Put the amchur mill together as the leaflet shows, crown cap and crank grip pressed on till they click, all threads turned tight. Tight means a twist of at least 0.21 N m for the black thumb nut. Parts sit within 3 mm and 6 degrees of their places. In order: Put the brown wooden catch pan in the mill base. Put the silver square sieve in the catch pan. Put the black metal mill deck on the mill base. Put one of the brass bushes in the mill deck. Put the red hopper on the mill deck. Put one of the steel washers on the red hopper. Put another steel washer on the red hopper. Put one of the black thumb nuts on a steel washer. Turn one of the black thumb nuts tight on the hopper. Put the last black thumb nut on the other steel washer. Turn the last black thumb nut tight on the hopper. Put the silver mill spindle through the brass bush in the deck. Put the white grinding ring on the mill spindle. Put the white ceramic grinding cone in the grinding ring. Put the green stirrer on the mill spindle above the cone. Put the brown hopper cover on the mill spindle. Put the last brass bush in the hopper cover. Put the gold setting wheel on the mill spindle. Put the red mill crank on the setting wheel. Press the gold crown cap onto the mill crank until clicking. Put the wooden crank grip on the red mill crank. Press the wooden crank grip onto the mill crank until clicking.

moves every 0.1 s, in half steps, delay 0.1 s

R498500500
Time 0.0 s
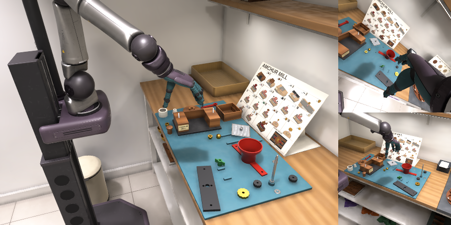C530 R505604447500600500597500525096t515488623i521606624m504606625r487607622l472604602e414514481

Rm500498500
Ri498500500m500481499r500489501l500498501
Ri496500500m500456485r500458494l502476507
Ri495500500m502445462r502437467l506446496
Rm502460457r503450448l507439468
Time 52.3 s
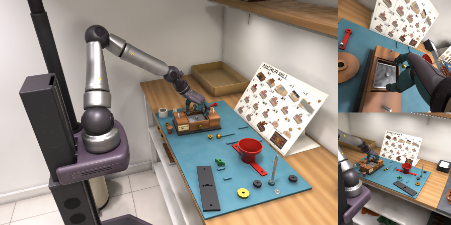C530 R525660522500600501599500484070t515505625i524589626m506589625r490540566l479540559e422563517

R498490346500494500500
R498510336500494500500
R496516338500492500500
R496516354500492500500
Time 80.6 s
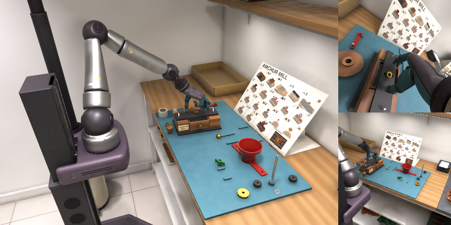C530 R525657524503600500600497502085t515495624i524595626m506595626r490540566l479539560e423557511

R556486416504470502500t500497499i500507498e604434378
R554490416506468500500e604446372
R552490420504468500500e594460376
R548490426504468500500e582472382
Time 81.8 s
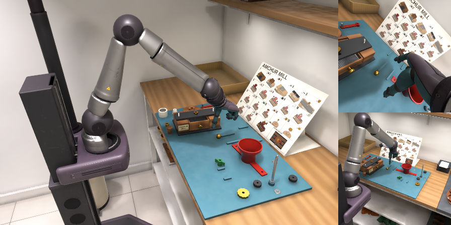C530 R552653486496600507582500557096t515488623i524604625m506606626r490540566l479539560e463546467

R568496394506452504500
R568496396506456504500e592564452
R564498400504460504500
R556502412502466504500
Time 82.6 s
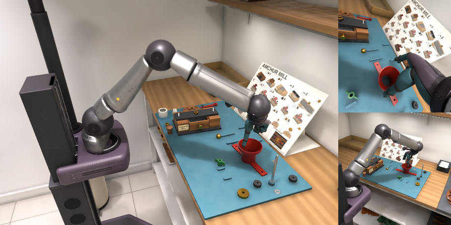C530 R571654459488599508553500585096t515488623i524604625m506606626r490540566l479539560e488564452

R504508490
R500504496
hold
hold
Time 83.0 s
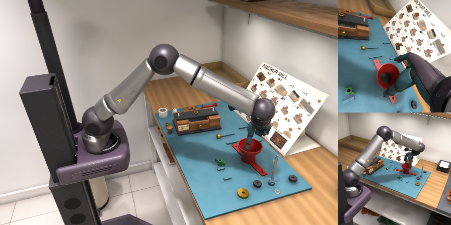C530 R572655457488599507550500586096t515488623i524604625m506606626r490540566l479539560e491567450

hold
hold
R498498502
hold
hold
R496498502
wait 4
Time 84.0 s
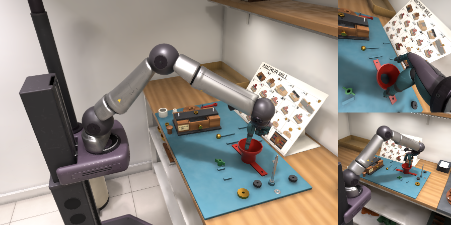C530 R572655458488599507551500586096t515488623i524604625m506606626r490540566l479539560e491567450

R498518500
R498536500
R498548502
R498544500
R498530500
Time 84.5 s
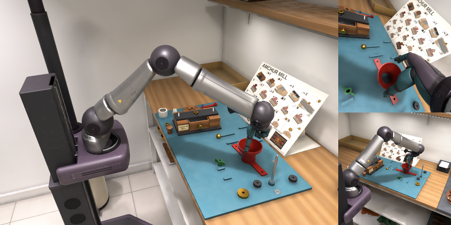C530 R572659458488599507550500586096t515488623i524604625m506606626r490540566l479539560e492568450

hold
hold
Rt500509502i500495501m500495500
R498500500i500495501
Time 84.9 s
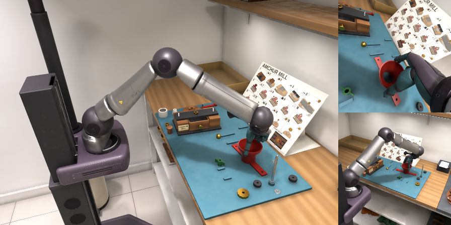C530 R572663458488599507550500586096t515488623i524604625m506606626r490540566l479539560e493570450

Rt500508501i500498500
Rt500501500i500503499m500496500
Rm500496500
Rm500496499
Rt500508502i500499500m500498500
Rt500520503i499494502m500493501r500500498l500501498
Rt501531502i499489503m500487501r500500497l501500497
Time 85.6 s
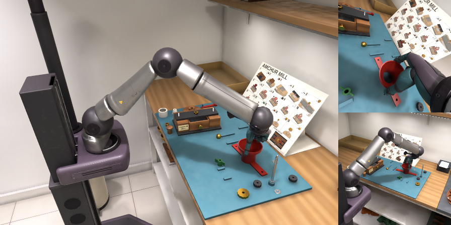C530 R572663458488599507550500586092t515493624i524601626m506599625r490540566l479539560e493570450

Rt501533501i499487503m500485500r500500497l501501497
Rr500500497l501501497
Ri499486503r500500497
Rm500484500r500500497l500500498
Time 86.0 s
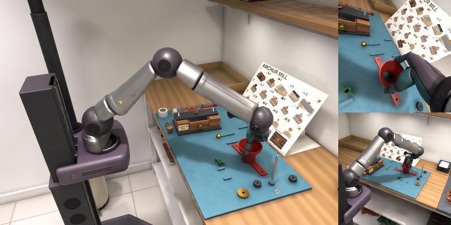C530 R572663458488599507550500586089t515496625i524601626m506599626r490540562l479540556e493570450

Rr500500497l500500498
hold
Rr500501498l500501498
hold
R498496502
R496482504500502500500t500531501r499501499l500501499
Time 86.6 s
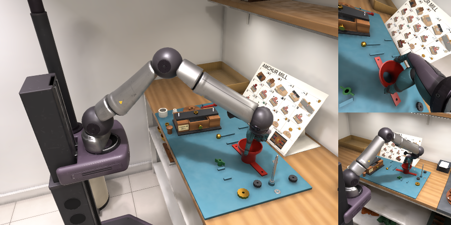C530 R572663458488599507550500586089t515496625i524601626m506599626r490541558l479541553e493570450

R490466512500506500500
R472452536500520500500
R454444562500536500500r500501499l500500499e430424550
R436442590500556500500e400406568
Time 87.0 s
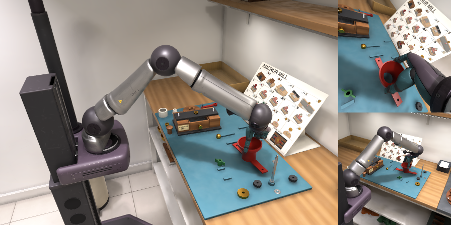C530 R571660459488599507553500585089t515496625i524600626m506599626r490542557l478542552e491567451

R424446604500570500500e378402576
R418450608500580500500
R418454606500584500500
R426460596500582500500
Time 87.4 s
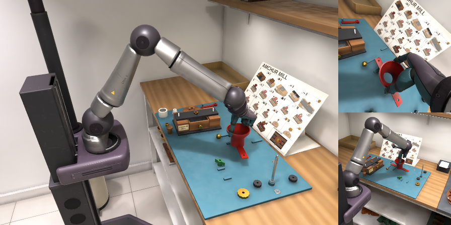C530 R561652475491599511578500562089t514496625i524600626m506599626r490542556l478542551e474552462

R432464588500576500500
R442468578500568500500
R448470570500560500500e410484564
R454472564500556498500e418494568
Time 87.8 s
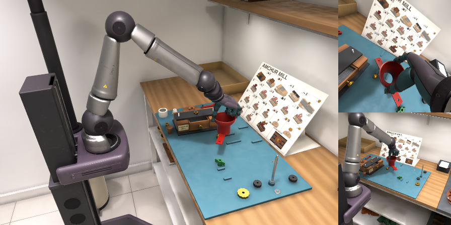C530 R551647488495599513596501528089t514496625i524600626m506599626r490542556l478542551e454543471

R456472562500552498500e420502576
R456472562500552500500t502530501i497487503r500501500e418512590
R454472564500554500500e416522596
R452470566500556500500e414530598
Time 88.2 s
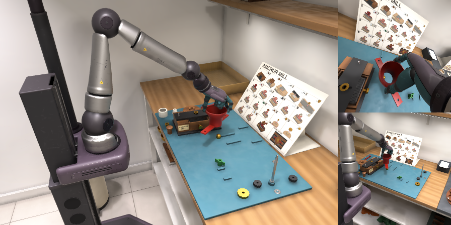C530 R543642499500599514600500495089t515496625i524600626m506599626r490543556l478542551e441543483

R444466578500564500500e404542606
R434458594498572498500e394560616
R426460604498572498500e396574616
R424468606498566498500
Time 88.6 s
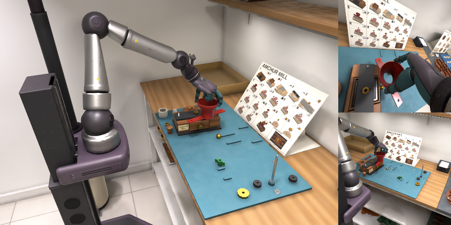C530 R535638511504599514593501463089t515496625i523600626m505599626r490543556l478542551e427548498

R440492580498548500500
R462518550500530500500
R482528522500516502500
hold
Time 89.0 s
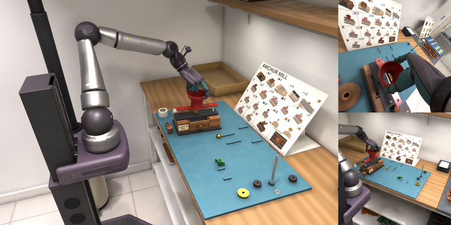C530 R525635525510599511578499437089t515496625i523600626m505599626r490543556l478542551e415559512

hold
hold
hold
hold
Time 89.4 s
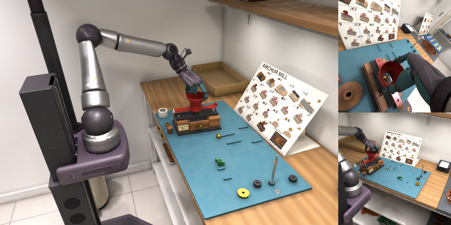C530 R524638526509599511576500435089t515496625i523600626m505599626r490543556l478542551e415561514

hold
hold
R498498496t500530501m502485500
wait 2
R498496496
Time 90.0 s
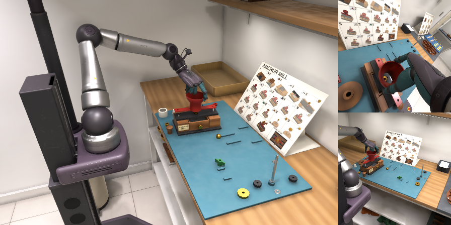C530 R524639526509599511576500435089t515496625i524600626m506599626r490543556l478542551e415561514

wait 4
R498498498500500498500
R498502500502500494500
R498506500502500490500
R498506500
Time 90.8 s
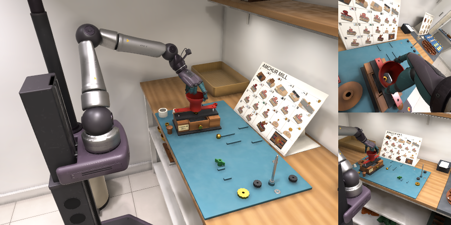C530 R524639526510599511576500435089t514496625i524600626m506599626r490543556l478542551e415561514

R498506498502500494500
R498506496
hold
R500504498
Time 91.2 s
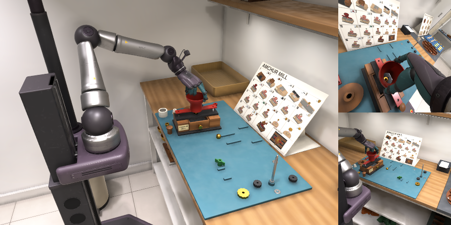C530 R524640526513598512576497435089t514496625i524600626m506599626r490543556l478542551e413562515

R500504498
R500506498
R498508498
R498508498
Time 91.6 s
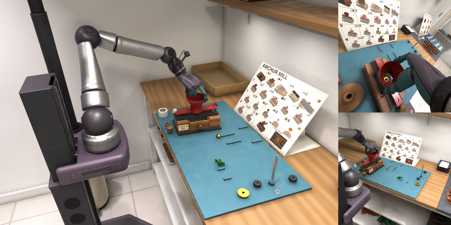C530 R524641526514598512576497435089t514496625i524600626m506599626r490543556l478542551e413562515

R498510496
R498510496
R498510496
R498508498
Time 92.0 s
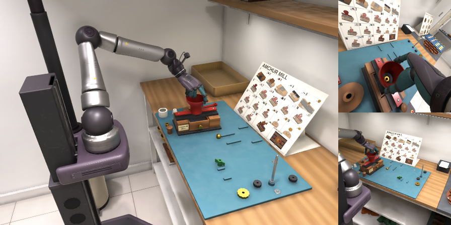C530 R524643526514598512576497435089t514496625i524600626m506599626r490543556l478542551e413563516

R498508498
R498508498
Rt502530501
hold
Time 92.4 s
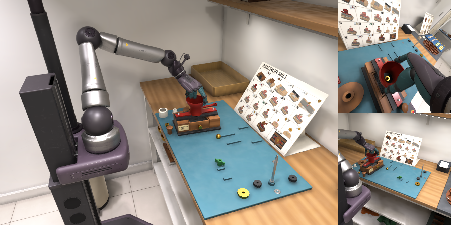C530 R524645526514598512576497435089t514496625i524600626m506599626r490543556l478542551e413564517

R498502498
hold
hold
R498498498
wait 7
Rt502525501i498489502m501486499
Rt501510501i499495501m500494500
Rt500499500i500501500m500501500
Rt500498500i500502499m500503500
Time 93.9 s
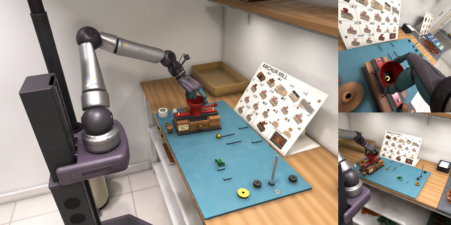C530 R524645526514598512576497435090t515495624i524600626m506599626r490543556l478542551e413564517

Rt500497500m500505500
hold
hold
hold
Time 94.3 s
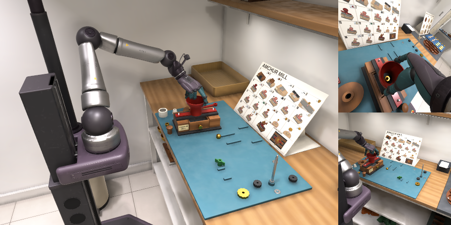C530 R524645526514598512576497435096t515491624i524600626m506604626r490543556l478542551e413564517

Ri500502499
hold
Ri500503499
hold
hold
hold
hold
Ri500502499
hold
hold
Ri500503499
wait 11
Ri500501499
R500490498i500501500
R500480498i500501500
R500468498
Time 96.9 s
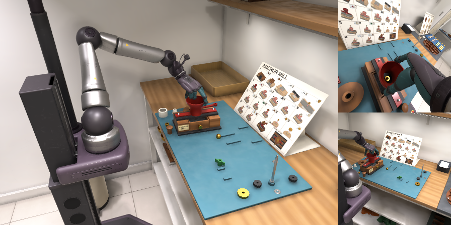C530 R524645526514598512576497435096t515491624i524601626m506604626r490543556l478542551e413564517

R500462496t500498500i500501500m500501500r500498503l500499503
R500468496t500498499i500502499m500502499r500499503
Rt500498499i500503499r500498506l501498506
Rr500500504l501499503
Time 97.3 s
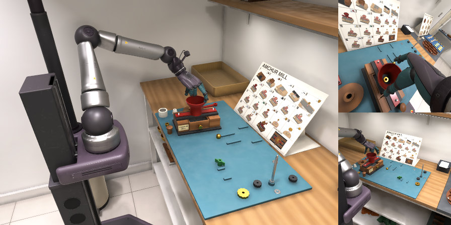C530 R524640526514598512576497435096t515489623i524603625m506605626r490542558l478541553e413562515

Rr500500504l500500503
R498498498r500500502l500500502
Rr500500502
Rr500500502
Ri499501500m500497501l501500501
Ri496501499m499477498r500499501
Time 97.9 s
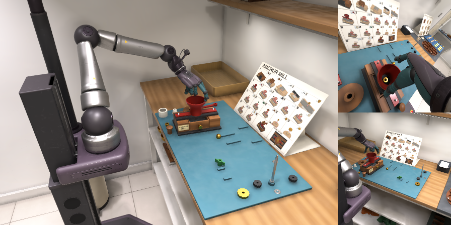C530 R524639526514598512576497435096t515488623i524605624m506606625r490541565l478540558e413562515

Ri494500499m499450480r500499501
Ri493501499m500445456l500499501
Rm501467457
Rm501488474
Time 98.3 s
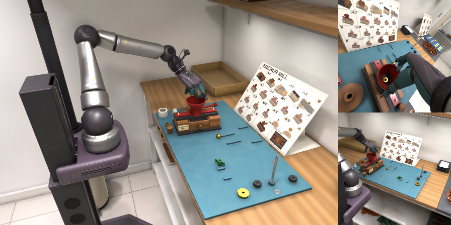C530 R524639526514598512576497435076t515488623i518602625m505555604r490540566l479539559e413562515

hold
Rm500499495
hold
Rt500504501i500498501
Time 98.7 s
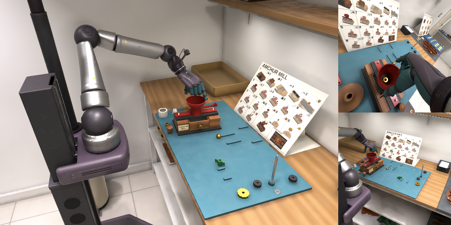C530 R524639526514598512576497435070t515488623i515603625m506543577r490540566l479539560e413562515

R506488490500496500500t500516501i499488501
R518476478500492500500t500517498i500488501
R544476452498482502500t500514494i500489496
R572488424498474502500t500511487i500490489
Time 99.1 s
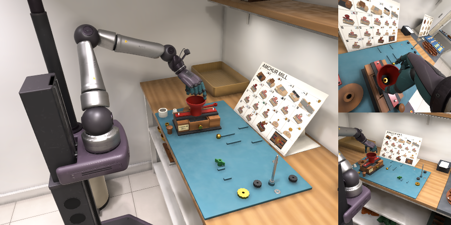C530 R525638526513598512577497436052t515502624i515592626m506544575r490540566l479539560e413561514

R594506400496464504500t501510486i501488483
R606518386496456504500t501512489i501490486
R612524382494450504500t501507495i501491493e632454418
R614524378494446502500t500503498i500498498e636466414
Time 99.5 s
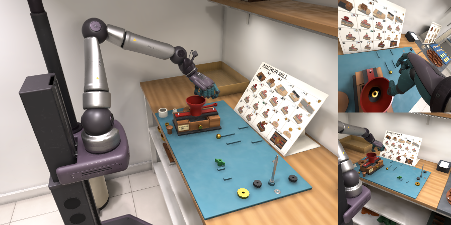C530 R538638513509599512587498450029t516516609i516577609m506544575r490540566l479539560e427553506

R614522380494444502500i500499499e636480414
R612522380494444500500t500505498i500496498m500500498r500500499l500500499e634492410
R610522382494444500500t501504499i501496500m501500500r499500500l501500500e632502408
R606520386494446498500i500497500m500500499r500500499e626510400
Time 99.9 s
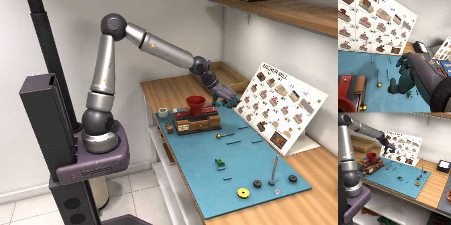C530 R556642495503599510597500478023t516520606i517573607m506544574r490540566l479539559e449549493

R606522388494446498500i500500501m500500501r500500501l500500501
R608522386492444498500t500503500i500496499m500500499r500500499l500500499
R612524382492444498500t500500501i500500501m500500501r500500501l500501500
R614526380494446498500
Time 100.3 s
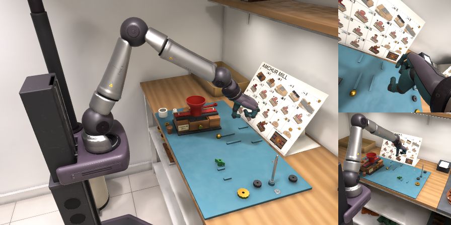C530 R570645480500600507600500503019t517524606i517570607m506544574r490540566l479539560e468552478

R610538382496448498500l500500501
R602562392496452498500t500499500i500501500e614598400
R584588408496456498500e604608412
R558612436498466496500e586602432
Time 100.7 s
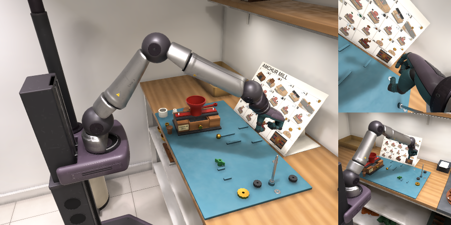C530 R590651460499600502594501535019t517524607i517570608m506544575r490540567l479539560e487563461

R532618462498478496500e564586450
R512602484500488498500
R504576494
R500546500
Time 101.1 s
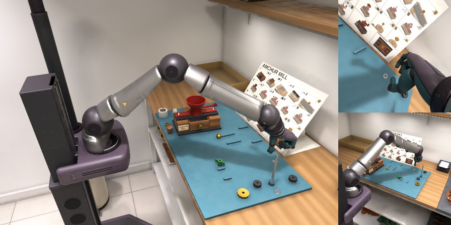C530 R598669451500600500587500549019t517523606i517571608m506544575r490540567l478539560e499577452

R500526500
hold
hold
hold
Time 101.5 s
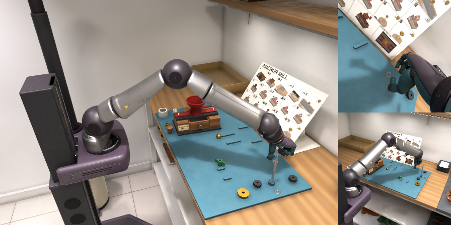C530 R598675451500600500587500550019t517523606i517571608m506544575r490540567l478539560e501580450

hold
hold
hold
R496498502
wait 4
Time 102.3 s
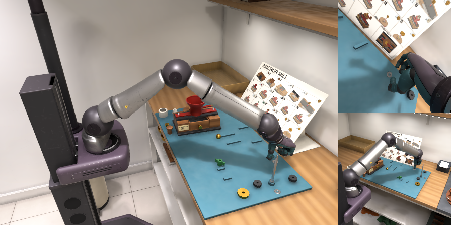C530 R598675452500600500587500550019t517523606i517571608m506544575r490540567l478539560e501580450

R498518502
R498536504
R498550504
R498548502
R498532500
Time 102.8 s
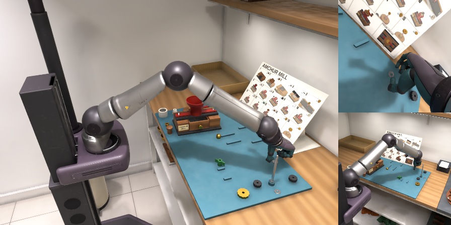C530 R598679452500600500587500550019t517523606i517571608m506544575r490540567l478539560e502582450

hold
hold
Rt500505500i500495500
hold
